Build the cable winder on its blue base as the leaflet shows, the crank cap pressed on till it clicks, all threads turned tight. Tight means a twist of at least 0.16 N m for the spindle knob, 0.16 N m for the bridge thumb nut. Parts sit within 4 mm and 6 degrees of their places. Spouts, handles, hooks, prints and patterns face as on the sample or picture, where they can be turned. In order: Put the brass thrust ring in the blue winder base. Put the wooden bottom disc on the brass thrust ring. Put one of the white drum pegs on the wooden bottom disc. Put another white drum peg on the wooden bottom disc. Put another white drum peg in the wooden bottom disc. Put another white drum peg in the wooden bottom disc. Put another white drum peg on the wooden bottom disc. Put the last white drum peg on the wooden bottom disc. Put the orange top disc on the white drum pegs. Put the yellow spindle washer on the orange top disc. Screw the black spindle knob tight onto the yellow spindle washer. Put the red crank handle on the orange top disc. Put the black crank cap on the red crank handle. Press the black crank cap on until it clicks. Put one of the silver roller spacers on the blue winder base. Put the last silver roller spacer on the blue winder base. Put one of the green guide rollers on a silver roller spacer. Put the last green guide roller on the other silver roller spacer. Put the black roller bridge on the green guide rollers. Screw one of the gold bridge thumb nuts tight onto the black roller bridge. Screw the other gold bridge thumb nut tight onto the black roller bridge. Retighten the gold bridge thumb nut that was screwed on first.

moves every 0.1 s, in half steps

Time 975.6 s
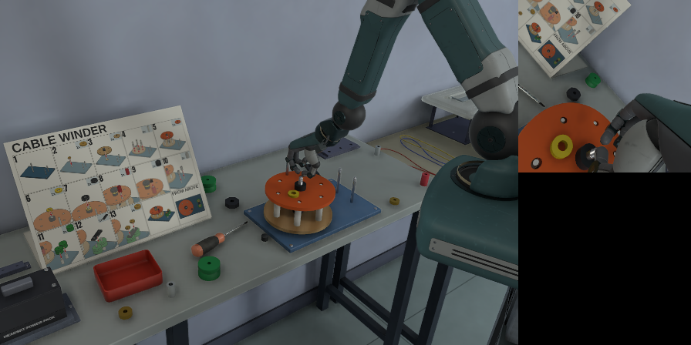C529 R532660532500600500430500571000t517534606i519555608m506543574e575524494

Rt500503500i500496500
Rt500499500i499502500
R498496491500498500500t499487500i497519500
R494492481500496500500i497521499
R488496468500492500500t499489499i498516499
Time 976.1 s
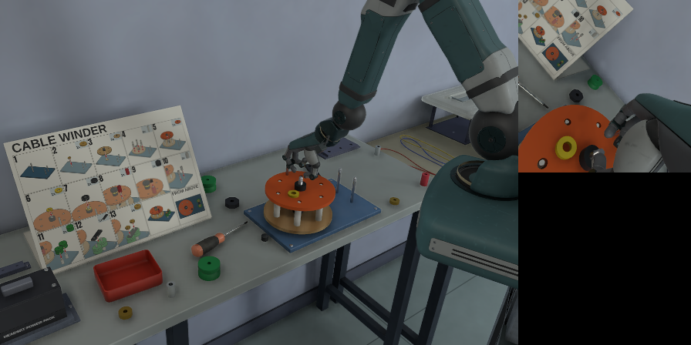C529 R532660530500600500429500570014t517526607i517568608m506543574e575524492

R483506459500490500500t499494500
R486514465500492500500t500496500
R491518477500494500500
R495516488t500499500
R496510495
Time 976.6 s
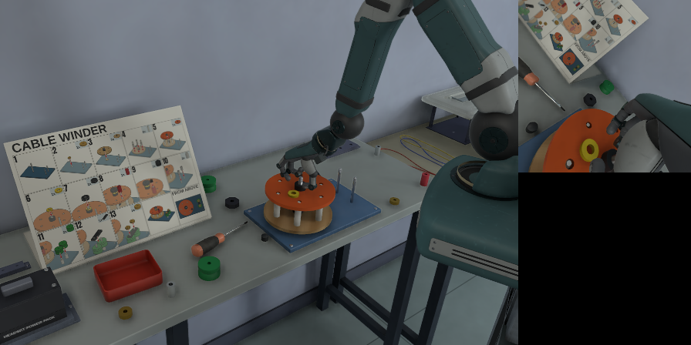C529 R529663523500600500424500566024t516520606i516574607m506543574e571525491

hold
R499502498
hold
hold
R497518503
R494532505
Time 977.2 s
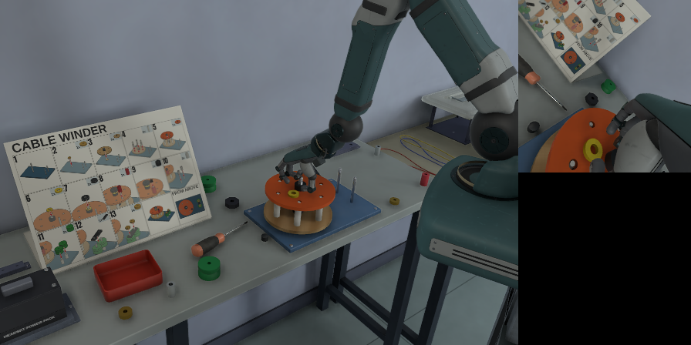C529 R529666523500600500424500566024t516520606i516574607m506543574e570527492

R494534505
R497526503
R502518499
R502510499
R500506500
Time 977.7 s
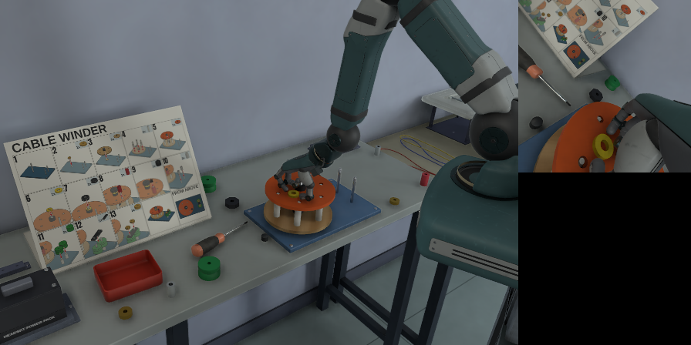C529 R528671523500600500424500566024t516520606i516574607m506543574e566532496

hold
hold
Rt501504500i501496501
hold
Rt500505500i500495501
Rt500503500i500495500
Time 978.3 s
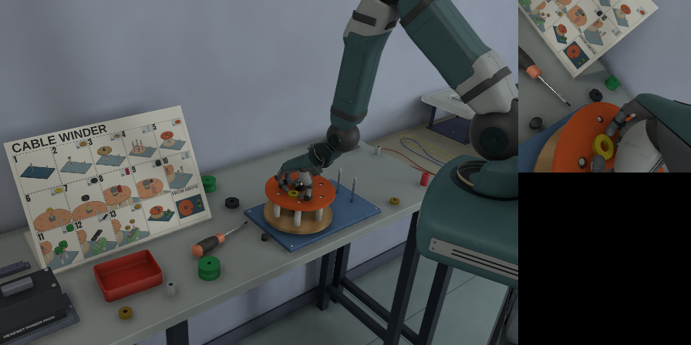C529 R528671524500600500424500566017t517524606i517569608m506543574e566532496

Rt500502500i500495500
Rt501502500i501495500
Rt500498500i500499500
Rt500500499i500499499m500500498
Rm500500497
Rt500503499i500498499m500500497
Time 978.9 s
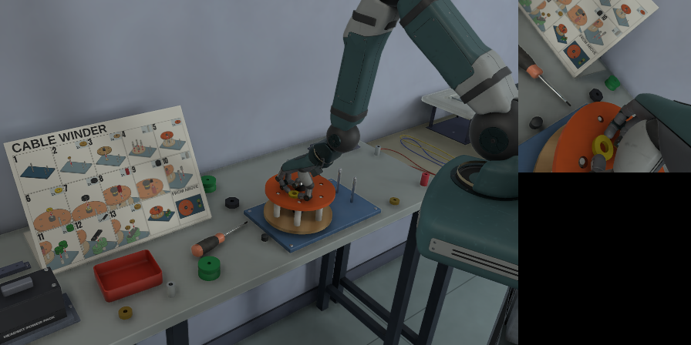C529 R528671524500600500424500566015t517524606i517566607m506544573e566532496

Ri500498500m500500497
Rm500500497
Rt500501500
hold
R506500495
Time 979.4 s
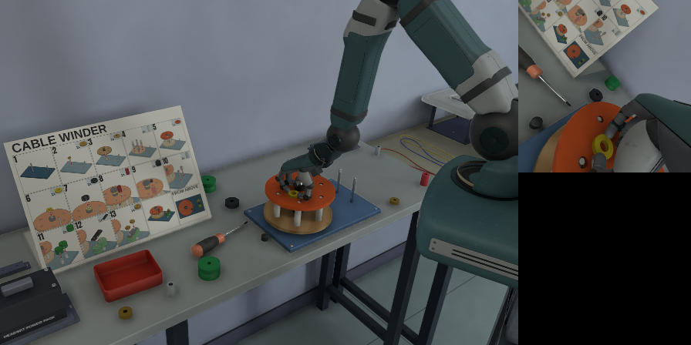C529 R528671523500600500424500566013t517526606i517566608m507544569e566532496

R512500490
R517500483500500500500
R520500480
R522500476
R525500474
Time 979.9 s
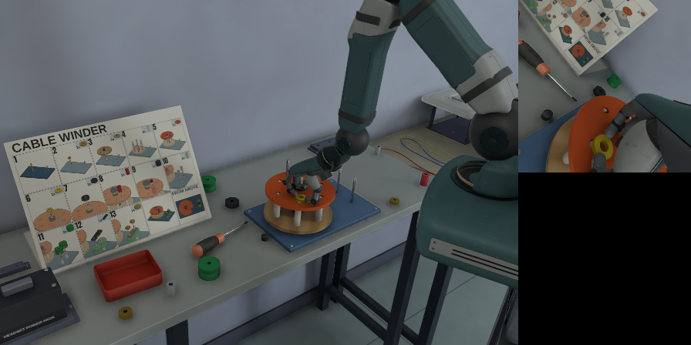C529 R533671518500600500424500565013t517526606i517566608m507544568e566531495

R525500474500498500500
R525500476
R522500479
R518500482
R512500487
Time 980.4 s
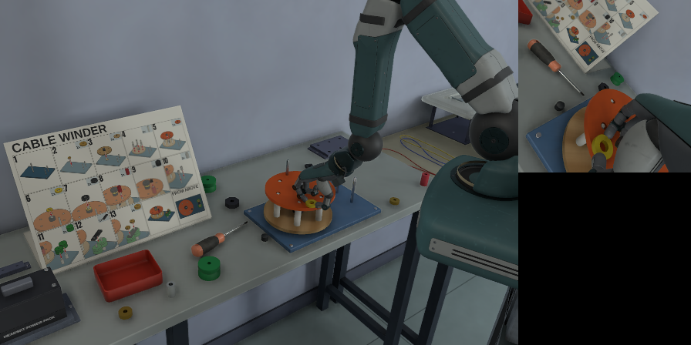C529 R539671513500600500424500565013t517526607i517566608m507544568e566530494

R508500491
R505500496
R502500499
hold
hold
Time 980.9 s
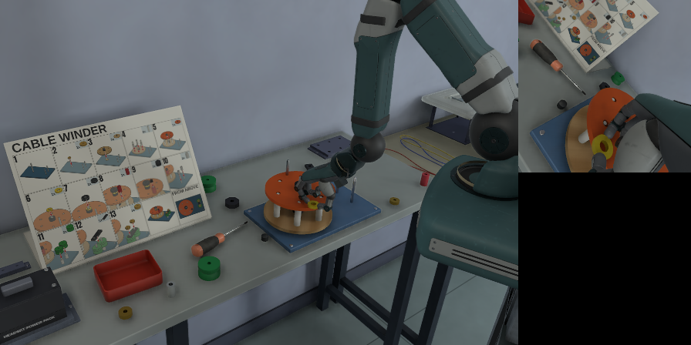C529 R540671512500600500424500565013t517526607i517566608m507544568e566530494

Ri500499500
Rt501500500i500499500
Rt500498500i500502500
Rt499496501i499504500
hold
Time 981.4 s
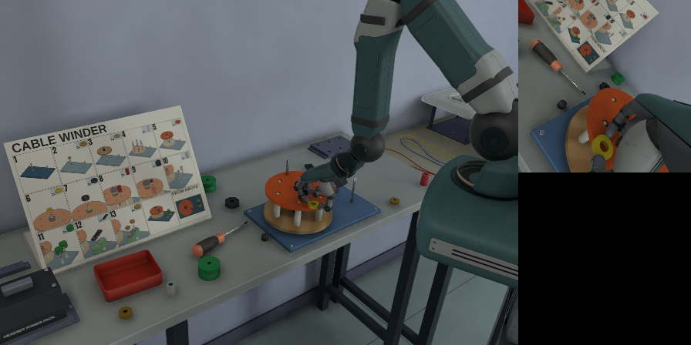C529 R540671512500600500424500565018t517523607i517568608m507544568e566530494

Rt500499500i500503500m500500501
hold
hold
R500500500501500502500m500500501
R500502500505500506500
R502504499508500509500m500500502
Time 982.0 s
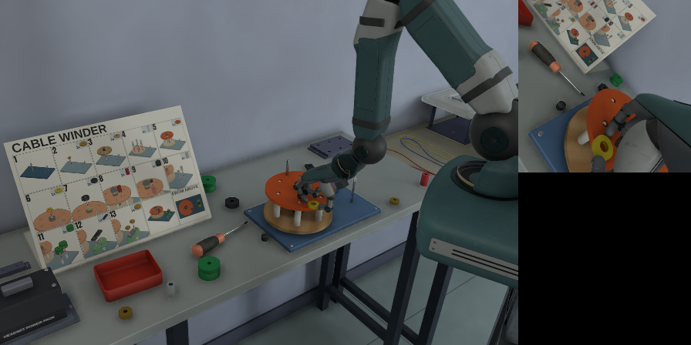C529 R539671512497600502424496565019t517523607i517571608m506543570e566531495

R502504499508500509500m500500503
R500504500506500508500
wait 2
Ri499500500
hold
Rt500505499i500495500m500500502
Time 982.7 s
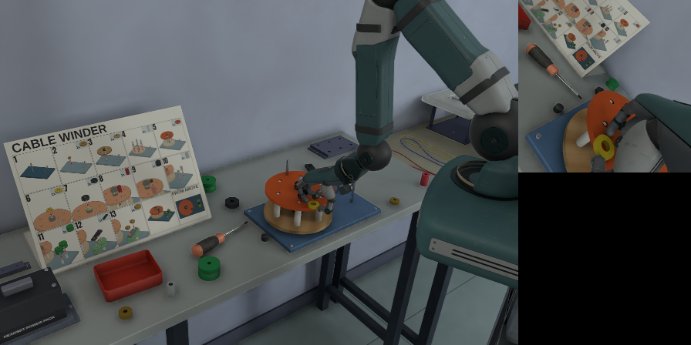C529 R539672512492600506424490564019t517523607i517570607m506543573e564534496

hold
hold
Rt500499500i500500501
Rt500500499i500498499m500500499
Rt500501499i500497499m500500497
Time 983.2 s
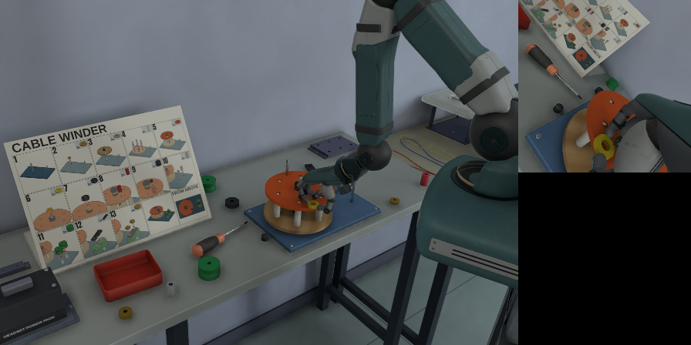C529 R539672512493600506424490564014t517526606i517567607m507543574e564534496

hold
Rt501503500i501497500m500500497
Rm500500497
Ri500497499m500500497
Rt500503499i500496499m500500497
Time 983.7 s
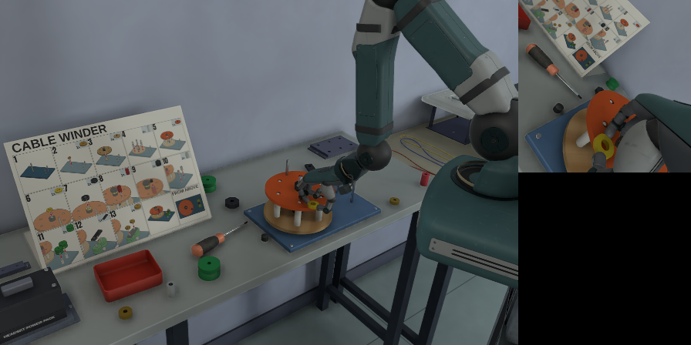C529 R539672512493600506424490564012t518527606i518566607m507544569e564534496

R500498500m500500497
R500490500t500503499m500500497
R500488503
R498488510m500501498
R494490518500502500500
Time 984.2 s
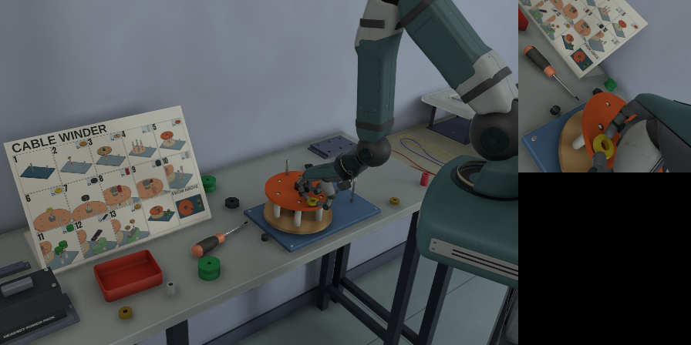C529 R539669513493600506424490565012t517528606i517566608m507544565e566532495

R492488528500504500500
R490486532500506500500
R489480536500506500500
R489474536500506500500
R490470535
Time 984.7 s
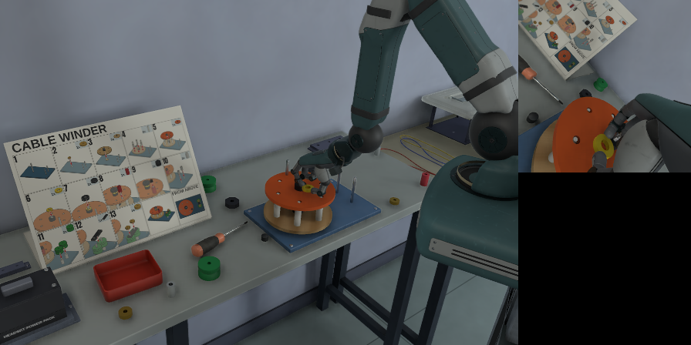C529 R536664522493600506428491568012t517528606i517566608m507545565e570528494

R489474533500504500500
R489484536500506500500
R490494538
R490498535500504500500
R492502525
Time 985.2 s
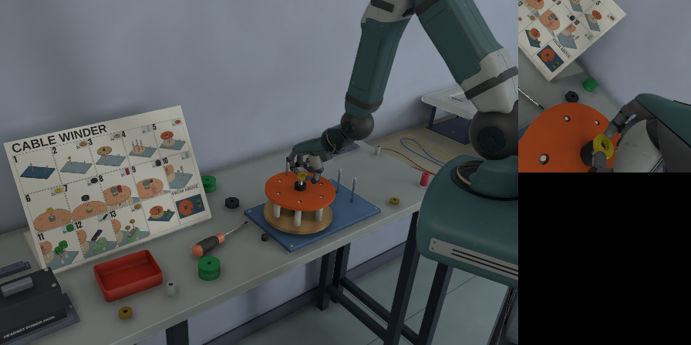C529 R533661531493600506430491571012t517528606i517566608m507545565e574526495

R496502517501502502500
R499502508
hold
R500500503
hold
R500500500
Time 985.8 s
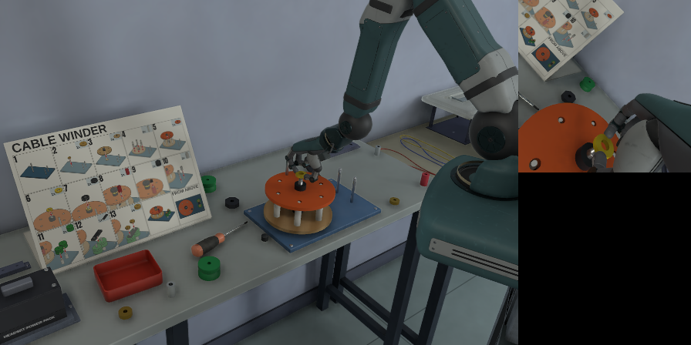C529 R533662533493600507431490572012t517528606i517566608m507545565e573527496

hold
R500502500
R498506501
R498510501
R500510500
R500510500
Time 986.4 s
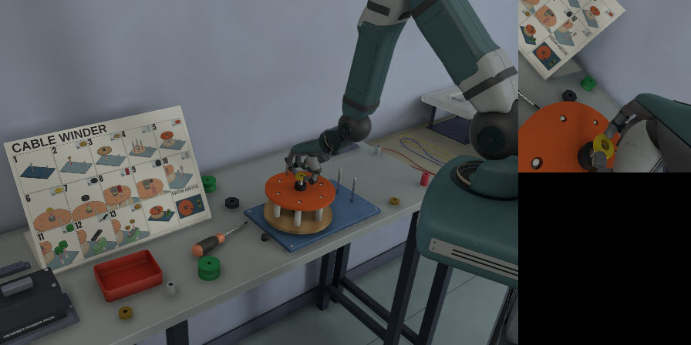C529 R532664533493600507431490572012t517528606i517566608m507545565e572528497

R500510500
R500510500
R502510499
R502510499
R500510500
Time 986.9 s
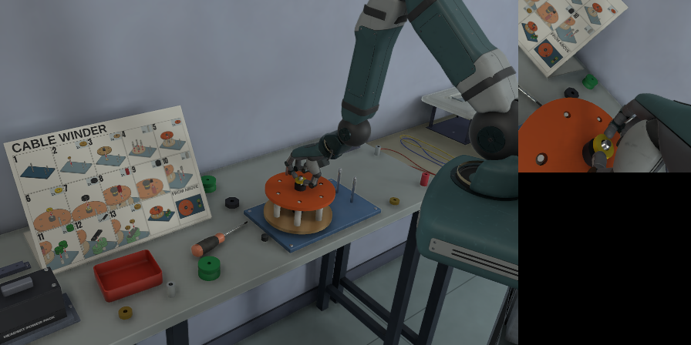C529 R533666532493600507431490572012t517528606i517566608m507545565e571530498

R501510502
R501508502
R500504500
hold
hold
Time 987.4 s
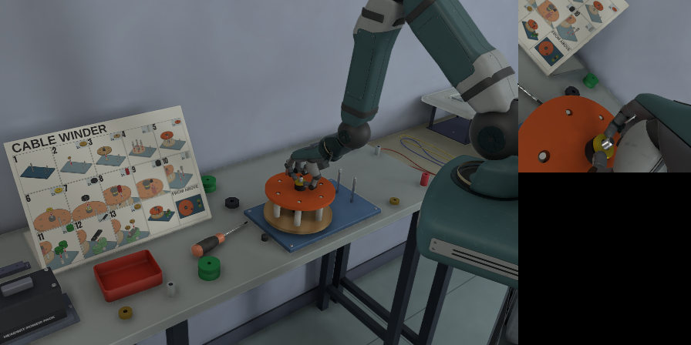C529 R533668533493599507431490572012t517528606i517566608m507545565e570531499

Rt500501500i501498499
Rt501500500i500499500
Rt500498500i500502500
Rt499495502i499504500
Rt499491502i499508500m500499502
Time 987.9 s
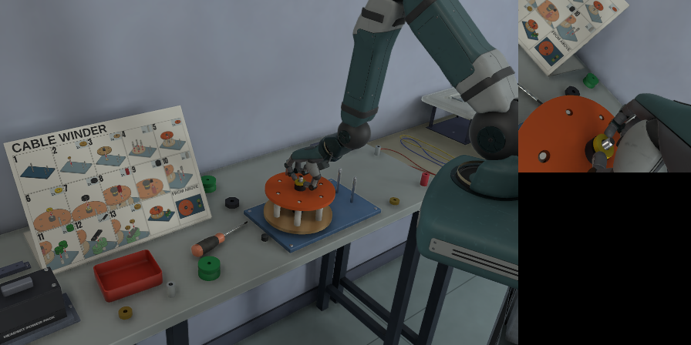C529 R533668533493599507431490572015t517526606i517568608m507545565e570531499

Rt499490502m500499505
Rt499491501m500499507
Rt500498499m500500506
Rt500502499m500500504
hold
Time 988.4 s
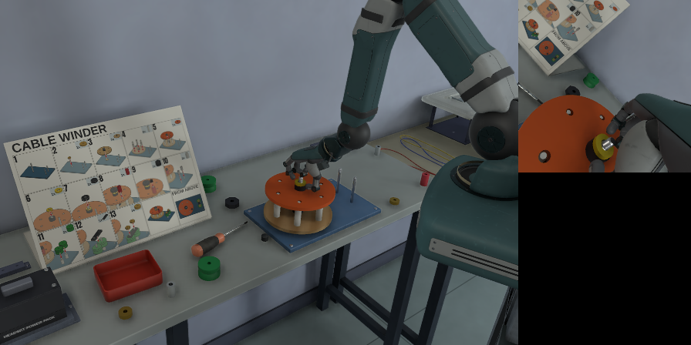C529 R533668533493600507431490572025t516519606i516574608m507543573e570532499

Ri500499500m500500502
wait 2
R500486500
R500472500m499501501
R500458500
R502456499
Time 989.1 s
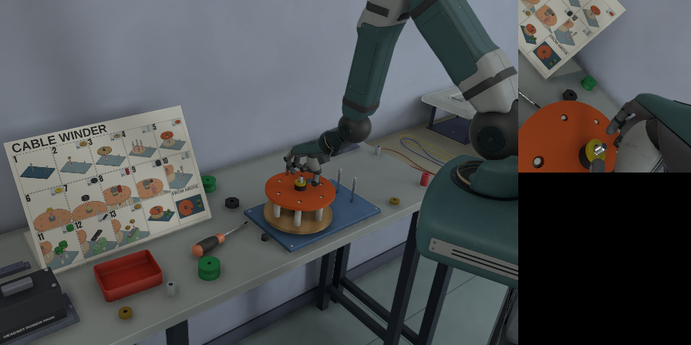C529 R533663533493600507431490572024t516520606i516574608m506544575e573527496

R500470500
Rm501499499
hold
hold
hold
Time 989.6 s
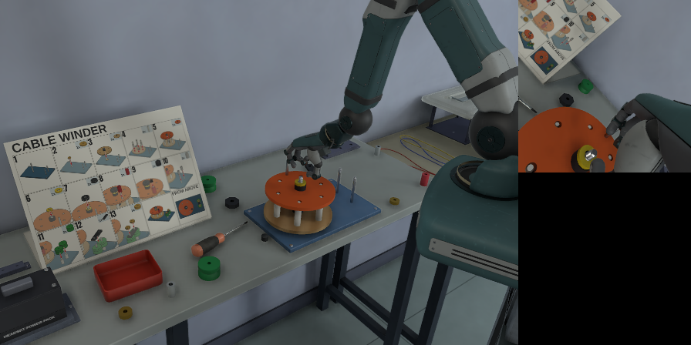C529 R532659533493600507431490572023t516520606i516574608m507543574e575524494

Rt501498504i499504505
Rt501491513i498513514
Rt502480517i498524516
Rt498472512i500526509
Rt498478504
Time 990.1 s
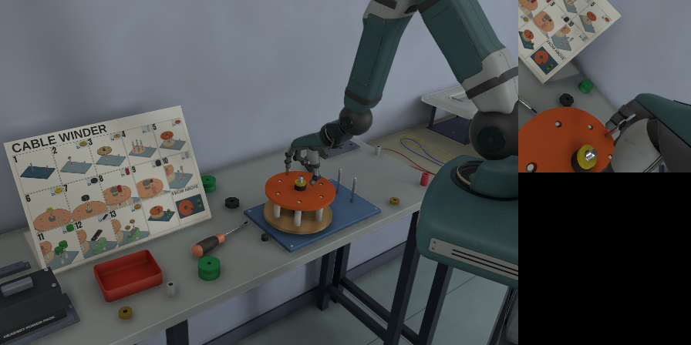C529 R532659533493600507431490572056t517500624i514599625m507543574e575524494

hold
Rt499496499
hold
R498498501t500509501i500495502
R490488503499498498500t500511501i500488501
R478478508t500513501
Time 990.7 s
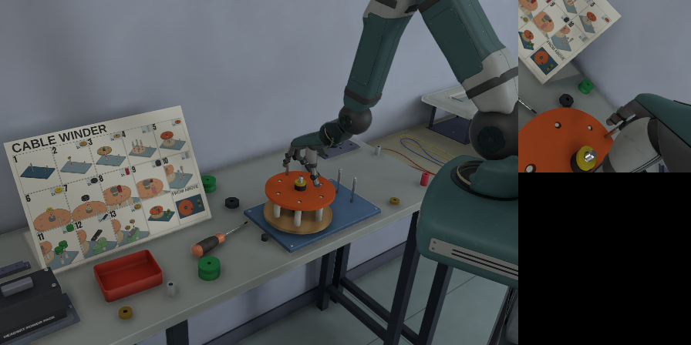C529 R532658533494600507431491571062t515494624i515599626m507543574e576524493

R458474512499494498500t500509501i500488500
R439476518497492497500t500505499i500488500
R419484525496492495500t500503498i500494500
R407494527496490495500t500507499i500495500
R403506528497490497500t500503500i500495500
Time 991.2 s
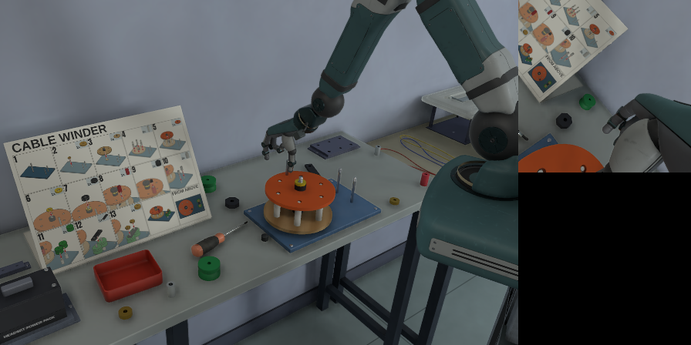C529 R514653538496600504425495566043t515506624i515585625m507543574e572525492

R406516525497492497500t501516499i502480498m500500498
R413536521497494497500t500504500i500496500m499500500
R423556521497494497500t500501500i500505500m500500501
R436574518499496498500i499511501
R451584513499496498500t500497500
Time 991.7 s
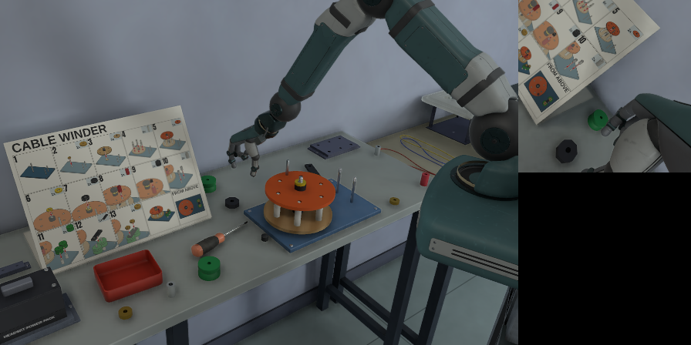C529 R493665544500600500421500562034t515512625i515581625m506543574e558541498

R470582508
R483572504
R491554502
R496538501
R500522500
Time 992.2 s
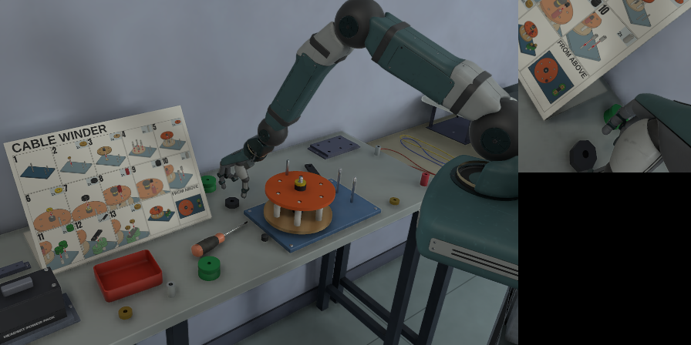C529 R488682546500600500421500561037t515511624i515582626m507543574e551555502

R500510500
R500504500
hold
hold
R497510503
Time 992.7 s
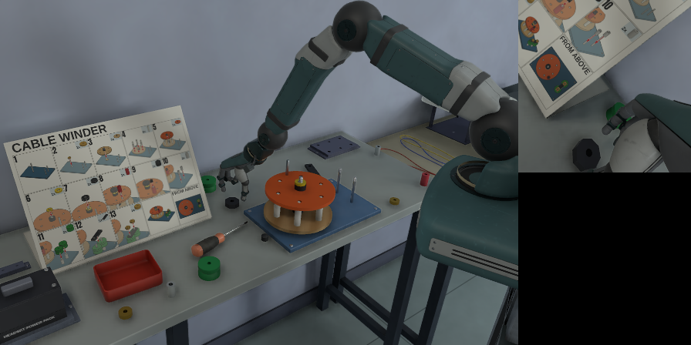C529 R488683546500600500421500561037t515511624i515582626m507543574e551556502

R494522505
R495532504
R498536501
R500528500
R500518500
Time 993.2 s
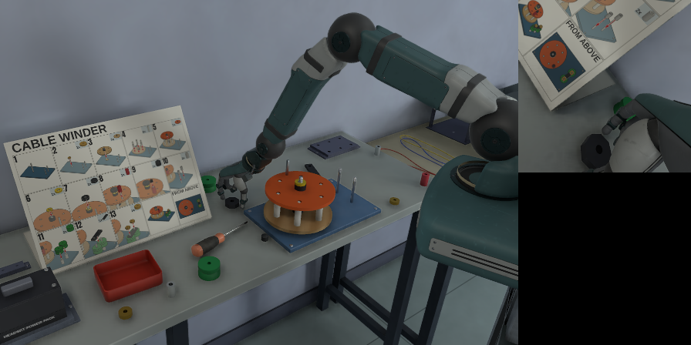C529 R487691546500600500421500561037t515511624i515582626m507543574e549563504

hold
hold
hold
Rt500506500i500496500
hold
Ri500495500
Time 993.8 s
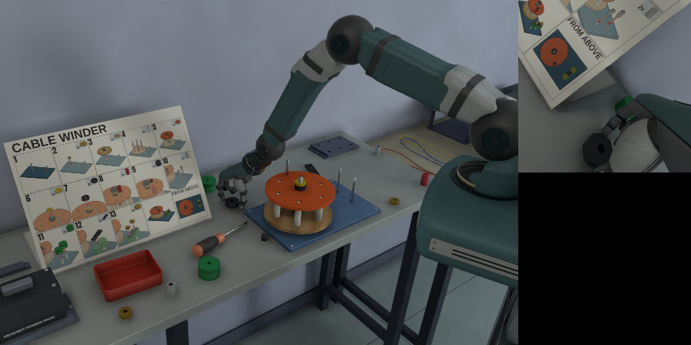C529 R487691547500600500421500561032t515515625i515580626m507543574e549564504

Rt500504500i500495500
Rt500504500i500494500
Ri500494500
Rt500504500i500494500
Rt500504500i500497500
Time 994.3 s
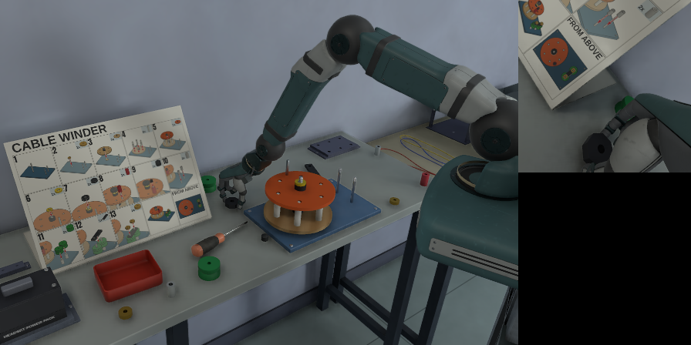C529 R487691546500600500421500561024t515519625i515572626m507543574e549564504

Rt500503499i500496499m500500499
Rt500507498i501492498m500500497
Rt500510498i501489497
Ri501490498m500500497
Rt501511498i501490498m500500497
Rm500500497
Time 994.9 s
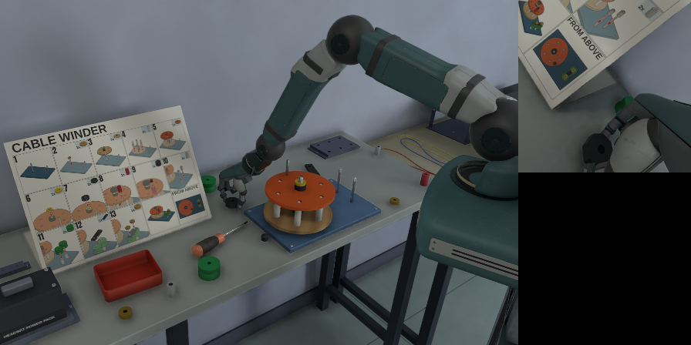C529 R487691546500600500421500561022t515520624i515571625m507543570e549564504

Rm500500497
hold
Rm500500497
R500490500
R502472499m500500497
R504450499
